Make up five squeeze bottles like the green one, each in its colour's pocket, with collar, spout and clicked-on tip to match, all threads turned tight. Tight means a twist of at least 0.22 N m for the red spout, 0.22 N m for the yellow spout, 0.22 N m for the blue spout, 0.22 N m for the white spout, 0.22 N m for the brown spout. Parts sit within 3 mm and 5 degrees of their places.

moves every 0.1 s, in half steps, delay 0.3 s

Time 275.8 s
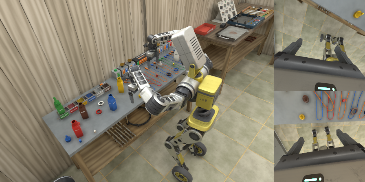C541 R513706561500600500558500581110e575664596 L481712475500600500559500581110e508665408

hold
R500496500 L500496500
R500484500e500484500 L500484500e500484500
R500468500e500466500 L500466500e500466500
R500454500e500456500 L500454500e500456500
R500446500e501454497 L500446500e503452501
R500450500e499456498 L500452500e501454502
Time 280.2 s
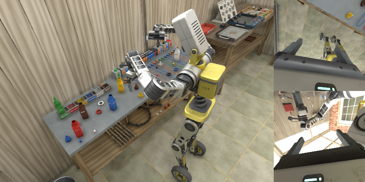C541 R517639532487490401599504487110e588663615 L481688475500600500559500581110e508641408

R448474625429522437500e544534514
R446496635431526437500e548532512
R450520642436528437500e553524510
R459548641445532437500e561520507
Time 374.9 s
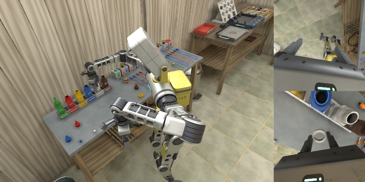C541 R392737538500600500507500600047e455687573 L470687376500600500482500598110e537641349

R482492558
R488504536
R494510517
R498510505
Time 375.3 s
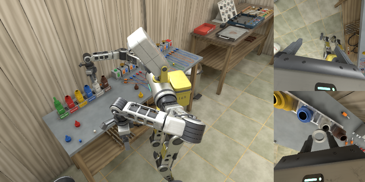C541 R387729554501600500507500600047e455684573 L470687376500600500482500598110e537641349

hold
hold
hold
hold
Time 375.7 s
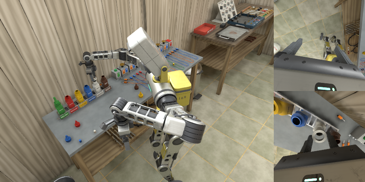C541 R385730559500600500507500600047e455684573 L470687376500600500482500598110e537641349

R499510498
R499522498
R500532500
R500536500
R500532500498500501500
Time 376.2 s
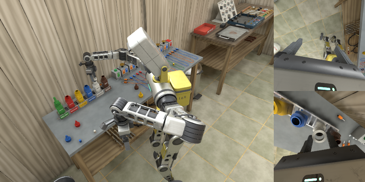C541 R385731559501600500507500600047e455685573 L470687376500600500482500598110e537641349

R500526500
R500520500
R500514500
hold
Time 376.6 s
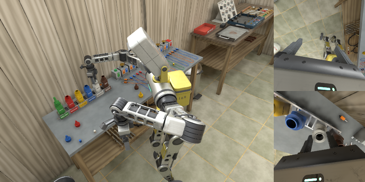C541 R385739559500600499507501600047e456688573 L470687376500600500482500598110e537641349

R500502500
hold
hold
R500500500500500500512
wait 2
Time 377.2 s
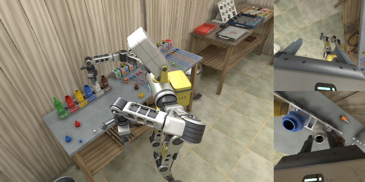C541 R385741559500600499507501600047e456688573 L470687376500600500482500598110e537641349

hold
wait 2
R500484500
R501466502e501484502
R511440508e508474510
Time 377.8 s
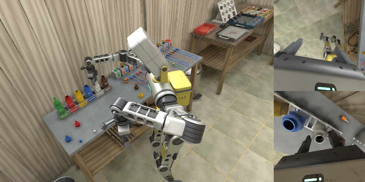C541 R385741559500600499507501600059e456688573 L470687376500600500482500598110e537641349

R528428517e521470522
R555444529e547482540
R579472543
R590494551
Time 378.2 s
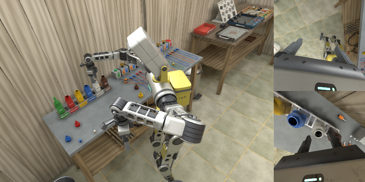C541 R387732560500600500507500600059e457685574 L470687376500600500482500598110e537640349

R591506550
R589512549
R584514545
R569518538
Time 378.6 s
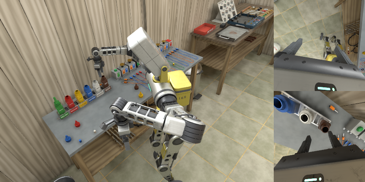C541 R406727571500600500507500600059e476683587 L470687376500600500482500598110e537640349

R552524528
R530526518
R513522507
R503512501
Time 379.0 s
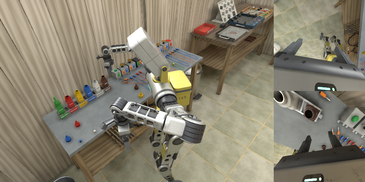C541 R421731579500600500507500600059e492681593 L470687376500600500482500598110e537640349

hold
hold
B499500499
B492500493
